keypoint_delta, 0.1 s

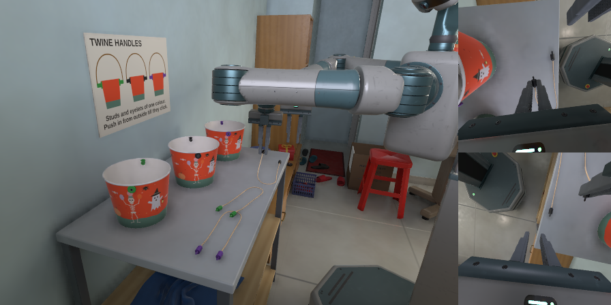R 288 379 1173, 0 100 -1, -97 1 25, 29. L 147 397 1071, 0 100 1, 97 0 -26, 12. Base. Camera 470, 1 35 94, 100 -2 0

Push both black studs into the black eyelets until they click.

R463520461499500500499500500 L476479451490499501513500495 B500500500
